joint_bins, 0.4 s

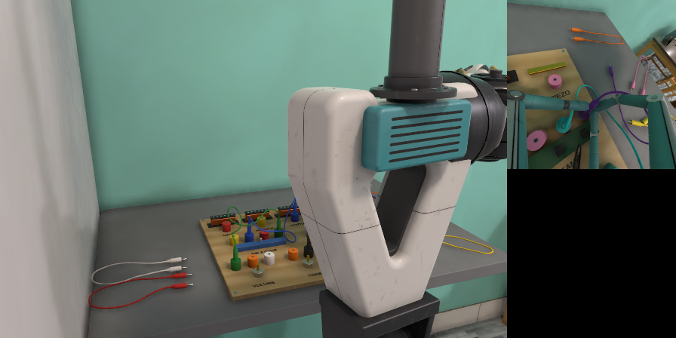R joints 96 54 -129 138 42 -103 -118, 474 -349 33, 33 -59 -74, -87 -49 0, 5, tips 0 -10 164, 6 7 166, -3 7 166. Torso joints 334. Base. Camera -342 344 516, 86 -41 -31, -43 -90 -1

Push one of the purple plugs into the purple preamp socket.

128 128 130 128 131 131 128 7 128 129 127 127 128 127 128 127 127 128 128 128 128
